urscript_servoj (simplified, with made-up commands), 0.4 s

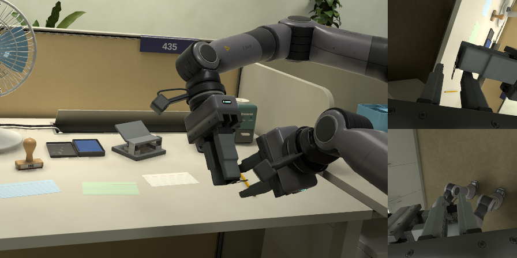R joints 101 64 -109 92 -45 70 3, 443 -268 182, -7 64 -76, 20 -74 -64, 20. L joints 70 -11 -82 79 -126 47 107, 405 -265 171, 23 -75 -62, 16 -59 79, 30. Torso joints 334. Camera 790 418 466, -37 -89 -27, -93 35 10
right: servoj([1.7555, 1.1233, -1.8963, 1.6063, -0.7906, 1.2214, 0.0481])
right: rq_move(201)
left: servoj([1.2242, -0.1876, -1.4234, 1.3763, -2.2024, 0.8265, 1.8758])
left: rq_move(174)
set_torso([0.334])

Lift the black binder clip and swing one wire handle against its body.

right: rq_move(255)
left: rq_move(255)
